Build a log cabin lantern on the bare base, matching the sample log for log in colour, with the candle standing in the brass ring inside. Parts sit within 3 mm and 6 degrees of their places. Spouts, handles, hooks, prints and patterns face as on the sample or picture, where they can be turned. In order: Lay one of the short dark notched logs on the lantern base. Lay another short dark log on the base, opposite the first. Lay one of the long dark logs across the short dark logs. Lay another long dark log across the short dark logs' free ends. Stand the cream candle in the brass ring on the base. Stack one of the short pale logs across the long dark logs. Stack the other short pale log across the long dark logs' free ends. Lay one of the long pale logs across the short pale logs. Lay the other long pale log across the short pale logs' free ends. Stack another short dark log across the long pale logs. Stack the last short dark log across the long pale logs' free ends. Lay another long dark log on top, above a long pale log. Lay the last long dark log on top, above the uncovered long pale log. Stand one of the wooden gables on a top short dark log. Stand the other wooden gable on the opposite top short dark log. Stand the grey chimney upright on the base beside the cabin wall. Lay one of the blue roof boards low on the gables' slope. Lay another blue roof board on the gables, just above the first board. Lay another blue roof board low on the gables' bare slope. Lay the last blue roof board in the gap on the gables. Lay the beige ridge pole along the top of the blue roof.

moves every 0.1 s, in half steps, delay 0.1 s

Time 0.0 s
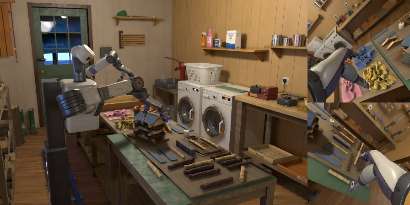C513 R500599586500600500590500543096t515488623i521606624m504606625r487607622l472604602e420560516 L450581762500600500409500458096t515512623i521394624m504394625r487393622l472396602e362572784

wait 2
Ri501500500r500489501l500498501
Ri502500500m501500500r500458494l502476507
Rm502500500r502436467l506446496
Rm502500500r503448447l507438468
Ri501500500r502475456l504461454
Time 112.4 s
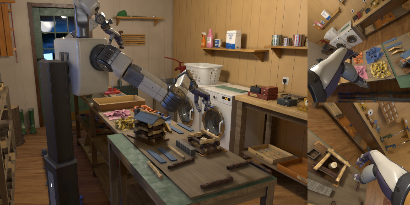C513 R570602645511597480590499543029t515524625i523569626m506569626r490540566l478539560e523567566 L432515751500600500424500436096t515512623i521394624m504394625r487393622l472396602e344512733

R429554428503502503500e475510412
R427554428503502503500
R427552426503502503500
R429550428503502503500
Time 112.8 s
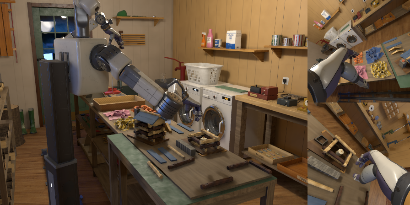C513 R555613630510598482591499542029t515524625i523569626m506569626r490540566l478539560e517570547 L432515751500600500424500436096t515512623i521394624m504394625r487393622l472396602e344512732

R430552429503502503500
R429554428503502503500
R429552428e470478429
R429552428501502502500e473474434
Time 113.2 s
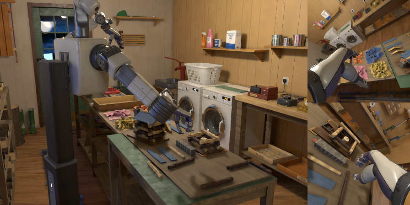C513 R540624615508599485591499541029t515524625i523569626m506569626r490540566l478539560e510569531 L432515751500600500424500436096t515512623i521394624m504394625r487393622l472396602e344512732

R429552428503502503500e471472438
R427552428503502503500e470472442
R427552428503502503500
R429552428503502503500
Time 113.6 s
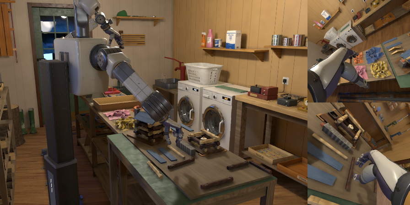C513 R525634600506599487592499540029t515524625i523569626m506569626r490540566l478539560e504563518 L432515751500600500424500436096t515512623i521394624m504394625r487393622l472396602e344512732

R430552429503502503500
R430554431
R433554436501502502500
R442554440501502502500
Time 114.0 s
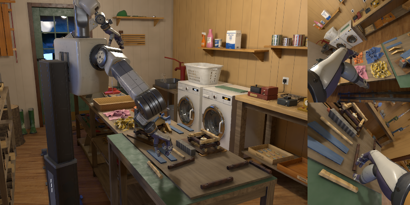C513 R510645586505599489592500538029t515524625i523569626m506569626r490540566l478539560e498559509 L432515751500600500424500436096t515512623i521394624m504394625r487393622l472396602e344512732

R460548458
R477540477502500501500
R492524492e497508503
hold
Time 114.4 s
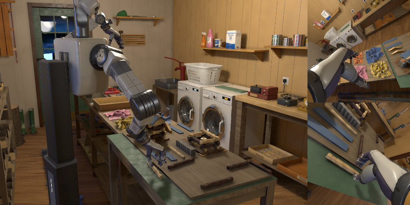C513 R503655578504599490593500538029t515524625i523569626m506569626r490540566l478539560e493559506 L432515751500600500424500436096t515512623i521394624m504394625r487393622l472396602e344512732

hold
hold
hold
hold
hold
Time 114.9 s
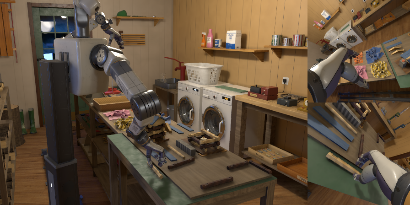C513 R503655578504599490593500538029t515524625i523569626m506569626r490540566l478539560e493559506 L432515751500600500424500436096t515512623i521394624m504394625r487393622l472396602e344512733

hold
R498516499t500504499i500498499m500498499
R498530499t501508498i500496499m500496498r500501498l501501498
R498534499t500503500i500499500m500498500r500501500l501500500
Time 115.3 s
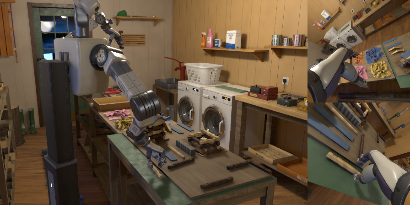C513 R502657578504599490593500538026t515526624i523568625m506568625r490540566l478539560e493560506 L432515751500600500424500436096t515512623i521394624m504394625r487393622l472396602e344512733

R500528500t501505499i500498500m500498500r500500499l500500499
R500522500t500507498i500497499m500497499r500500497l500500497
R500516500t500497500i500501500m500501500r500500501l500500501
R500508500i500502501
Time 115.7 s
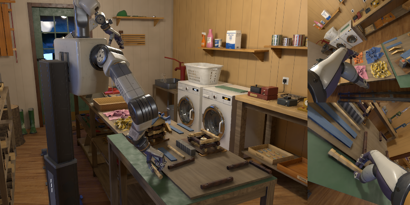C513 R502662578504599490592500538017t515533623i523565624m506564624r490540563l479539557e490564507 L432515751500600500424500436096t515512623i521394624m504394625r487393622l472396602e344512733

Rt500493502m501503501r500500502l500500502
Rt500497501r500500501
hold
Rt500501500
Rt500506500i500494500m500496500
hold
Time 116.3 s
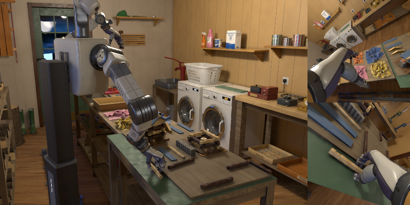C513 R502663578504599490593500538026t515526624i523567626m507567625r490540566l479539559e490565508 L432515751500600500424500436096t515512623i521394624m504394625r487393622l472396602e344512733

Rt500505500i500494500m500495500
Rt500499500i500498499m500495500
Rm500498500
Rt500507498i500496499m499499499
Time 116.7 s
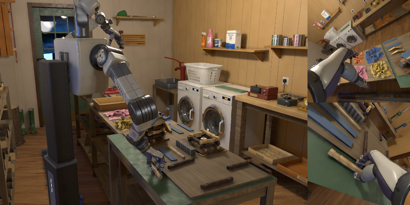C513 R502663578504599490593500538018t515529625i524562626m507562625r490540566l479539559e490565508 L432515751500600500424500436096t515512623i521394624m504394625r487393622l472396602e344512733

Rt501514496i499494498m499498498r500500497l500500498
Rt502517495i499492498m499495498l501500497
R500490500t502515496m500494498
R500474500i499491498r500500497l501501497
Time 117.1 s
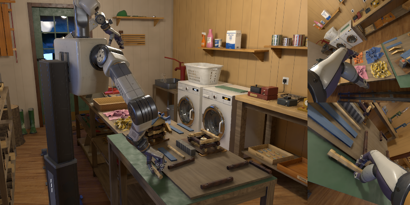C513 R502663578504599490593500538016t515531624i524562625m506563625r490540563l479539557e490565508 L432515751500600500424500436096t515512623i521394624m504394625r487393622l472396602e344512733

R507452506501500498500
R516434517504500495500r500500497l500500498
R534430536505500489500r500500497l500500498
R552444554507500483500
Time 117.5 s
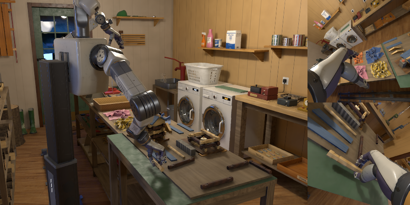C513 R505652580506599492592497538016t515531624i524561626m507562625r491540560l479540555e493560506 L432515751500600500424500436096t515512623i521394624m504394625r487393622l472396602e344512733

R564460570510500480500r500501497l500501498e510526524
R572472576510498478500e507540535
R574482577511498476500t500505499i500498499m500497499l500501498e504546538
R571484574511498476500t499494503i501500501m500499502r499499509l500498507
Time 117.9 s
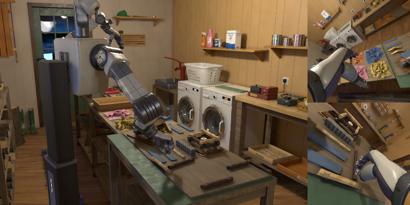C513 R519644595521598498591482538000t516543621i523554624m506557623r491541557l479541552e495564510 L432515751500600500424500436096t515512623i521394624m504394625r487393622l472396602e344512733

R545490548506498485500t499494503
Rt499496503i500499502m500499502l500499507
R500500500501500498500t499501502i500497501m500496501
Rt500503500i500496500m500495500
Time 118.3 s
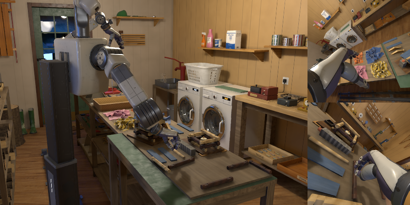C513 R527643603529596502588472538002t515538624i524554626m506556625r490540566l478539559e495570516 L432515751500600500424500436096t515512623i521394624m504394625r487393622l472396602e344512733

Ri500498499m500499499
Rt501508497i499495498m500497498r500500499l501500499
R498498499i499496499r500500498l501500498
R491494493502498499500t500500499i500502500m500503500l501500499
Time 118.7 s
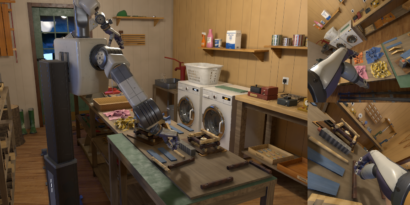C513 R527643603530595502588472538000t515542624i524551625m506552624r490540566l479539559e495570516 L432515751500600500424500436096t515512623i521394624m504394625r487393622l472396602e344512733

R477494485505494497500t500488501i501512501m500512501r500501500
R460506472509490496500t500483501i501517501m500515501r500500501l500500501
R448518463514486495500i500515500m500513501
R443528459514486495500t500491500
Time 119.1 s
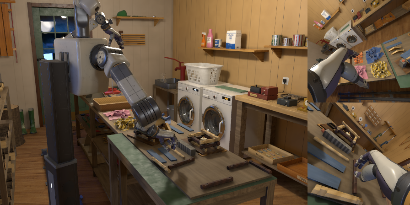C513 R521643599532595508586468541018t515530624i525563626m506564625r490540566l479539559e494568512 L432515751500600500424500436096t515512623i521394624m504394625r487393622l472396602e344512732

R449532465511488497500m500503500
R469532479509492498500
R484532489504496499500
R495528496
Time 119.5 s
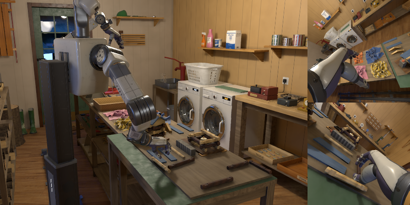C513 R513649594533593518582463544029t515525624i524568625m506569625r490540566l479539559e489565507 L432515751500600500424500436096t515512623i521394624m504394625r487393622l472396602e344512733

R498522499
R500516500
R500512500
hold
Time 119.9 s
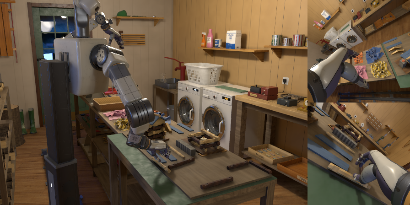C513 R512653593533593518582463544029t515525624i524568625m506569625r490540566l479539559e487568508 L432515751500600500424500436096t515512623i521394624m504394625r487393622l472396602e344512733

R502504501
R504502501e507500504
R505500504
R507500504
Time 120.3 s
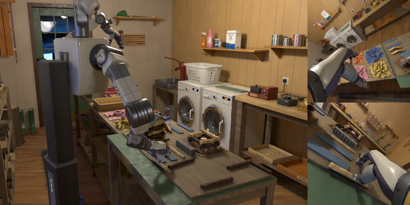C513 R512654593533593518582463544029t515525624i524568625m506569625r490540566l479539559e487568508 L432515751500600500424500436096t515512623i521394624m504394625r487393622l472396602e344512733

R507500504
R507502504
R505502504
R506502502
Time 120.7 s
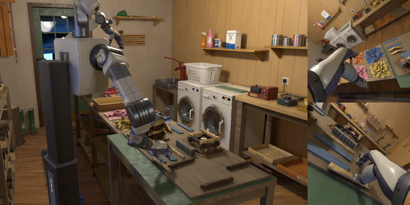C513 R514654594533593518582463544028t515526624i524568625m506569625r490540566l479539559e488568509 L432515751500600500424500436096t515512623i521394624m504394625r487393622l472396602e344512733

R506502502
R505502504t500498501
R505502504
R507502504t500497501
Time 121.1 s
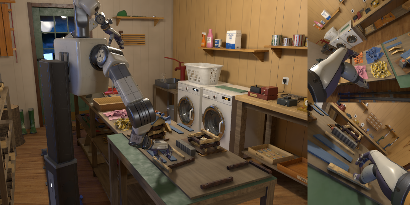C513 R515654595533593518582463544027t515526624i524568625m506569625r490540566l479539559e488568509 L432515751500600500424500436096t515512623i521394624m504394625r487393622l472396602e344512733

R506498502
R504484501
R502470501t500497500
R502462501t500500499
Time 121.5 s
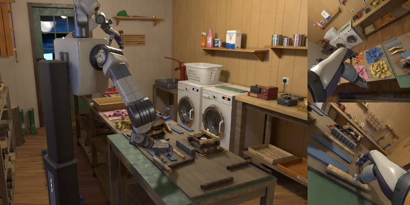C513 R516652595532593518582463544030t515524625i524568625m506569625r490540566l479539559e489568509 L432515751500600500424500436096t515512623i521394624m504394625r487393622l472396602e344512733

R500466500
R500480500t500502500
Rt500501500
hold
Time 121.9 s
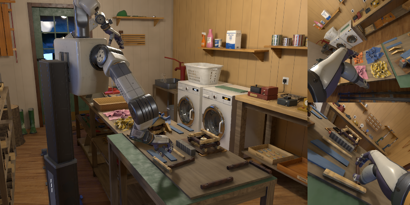C513 R516646595533593518582463544029t515524624i524568625m506569625r490540566l479539559e491564508 L432515751500600500424500436096t515512623i521394624m504394625r487393622l472396602e344512733

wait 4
R498500499499500504500
R494500498495500509500
R492502498491500516500
R493504496488500520500
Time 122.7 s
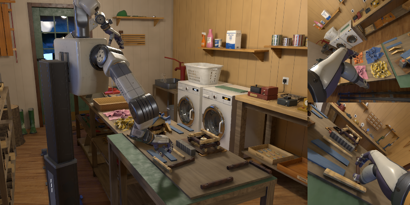C513 R515646595530594516583466545029t515525624i524568625m506569625r490540566l479539559e491563507 L432515751500600500424500436096t515512623i521394624m504394625r487393622l472396602e344512733

R493506496487500525500
R491508495484500529500
R489512495484498527500
R489514495487498523500
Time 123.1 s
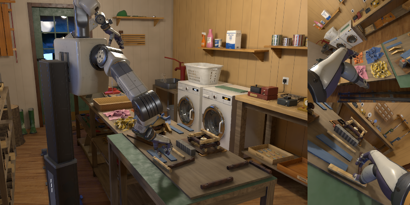C513 R513648594514599507587485547029t515525624i524568625m506569625r490540566l479539559e495560508 L432515751500600500424500436096t515512623i521394624m504394625r487393622l472396602e344512733

R493520496491500516500
R497524497495500511500
R498518499
R500508500
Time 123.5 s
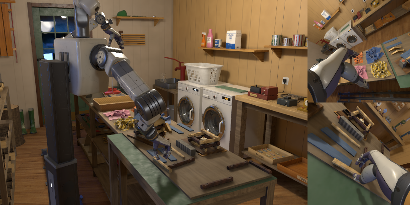C513 R511652593501600500588499548029t515525624i524568625m506569625r490540566l479539559e497560510 L432515751500600500424500436096t515512623i521394624m504394625r487393622l472396602e344512733

hold
hold
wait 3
R500518500
R502534499e497518512
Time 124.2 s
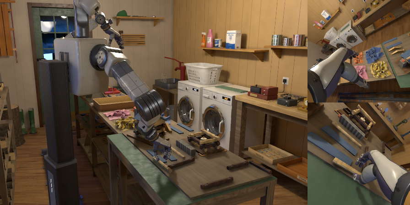C513 R511653593500600500588500548029t515525624i524568625m506569625r490540566l479539559e497561510 L432515751500600500424500436096t515512623i521394624m504394625r487393622l472396602e344512733

R501538498
R502530501
R500518500
hold
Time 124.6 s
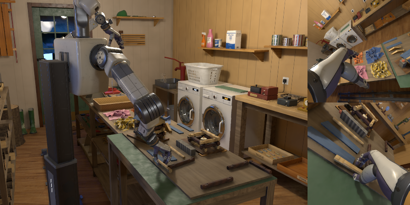C513 R511659593500600500588500548029t515525624i524568625m506569625r490540566l479539559e496564512 L432515751500600500424500436096t515512623i521394624m504394625r487393622l472396602e344512733

hold
hold
Rt500504500i500495500m500495500
hold
Rt500504500i500495500m500495500
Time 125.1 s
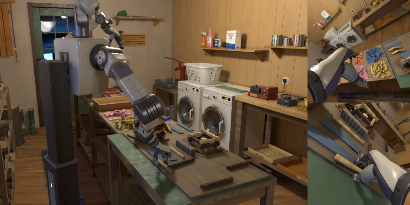C513 R511660593500600500588500548027t515525624i524568625m506568625r490540566l479539559e496565512 L432515751500600500424500436096t515512623i521394624m504394625r487393622l472396602e344512733

Rt500504500i500495500m500495500
Rt500504500i500495500m500495500
Rt500504500i500495500m500494500
Rt499500500i500499500m500499500
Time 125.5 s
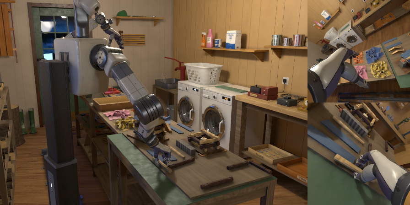C513 R511660593500600500588500548016t515530624i524561626m506561626r490540566l479539559e496565512 L432515751500600500424500436096t515512623i521394624m504394625r487393622l472396602e344512732

Rt500506498i499498499m500498498
Rt501512496i499496498m500496497r500500497l500500498
Rt502515496i499493498m499493497l501500497
R499490502i499493498
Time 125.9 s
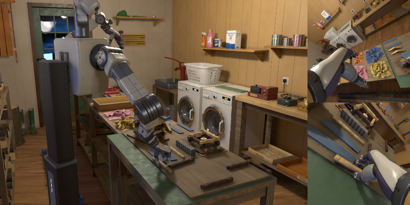C513 R511660593500600500588500548014t515531624i524560625m507561625r490540565l479539559e496565512 L432515751500600500424500436096t515512623i521394624m504394625r487393622l472396602e344512732

R501472502r500500497l501501497
R515454514498502499500t501513496m500493497
R535446537r500500497l500500498
R556450559499502502500r500501497l500500498
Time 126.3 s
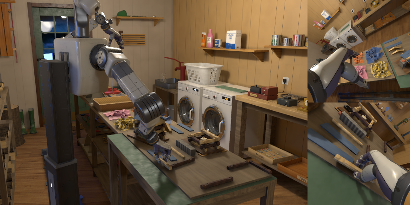C513 R512655594501600500588500548013t515532624i524560625m506560625r490540561l479540555e497563511 L432515751500600500424500436096t515512623i521394624m504394625r487393622l472396602e344512733

R573458574
R579468582500502500500r500501497l500501498
R578472584500504500500e530532562
R579474582e533528567
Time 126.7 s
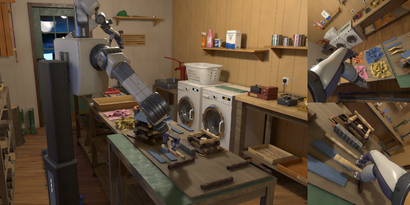C513 R523647605500600500588500547013t515532624i524560625m506560625r490540559l479540553e503566519 L432515751500600500424500436096t515512623i521394624m504394625r487393622l472396602e344512733

R581474583500502500500r500501499l500501499e532526571
R579476582500502500500e529526574
R579474582501504498500e528522580
R579476582r500501499e527518582
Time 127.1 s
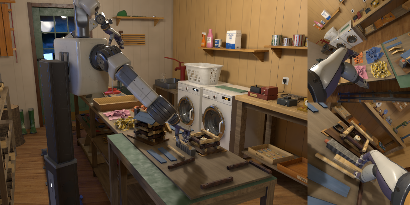C513 R542641625499600499589501545013t515532624i524560625m506560625r490541557l478541552e509572534 L432515751500600500424500436096t515512623i521394624m504394625r487393622l472396602e344512733

R579476582500502500500e528512587
R577478582500502500500e525508590
R572484576501504498500e521502589
R560498562e512502576
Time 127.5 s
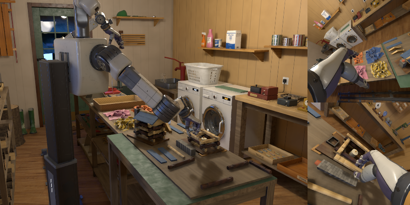C513 R558636642499600499590501543013t515532624i524560625m506560625r490542556l478541551e515574552 L432515751500600500424500436096t515512623i521394624m504394625r487393622l472396602e344512733

R537516537
R518522517
hold
hold
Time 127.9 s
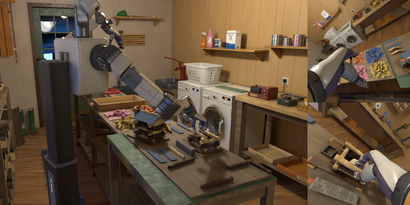C513 R567638651499600499591501542013t515532624i524560625m506560625r490542556l478541551e516575564 L432515751500600500424500436096t515512623i521394624m504394625r487393622l472396602e344512733

R501502498
hold
hold
hold
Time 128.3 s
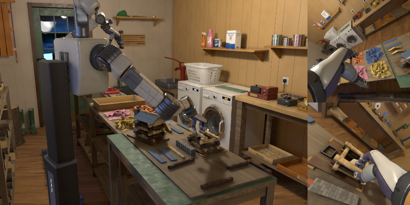C513 R567639651500600500591500542013t515532624i524560625m506560625r490542556l478541551e516575564 L432515751500600500424500436096t515512623i521394624m504394625r487393622l472396602e344512733

hold
R496508499502498499500
R496514499505498497500
R496512499
R500506500
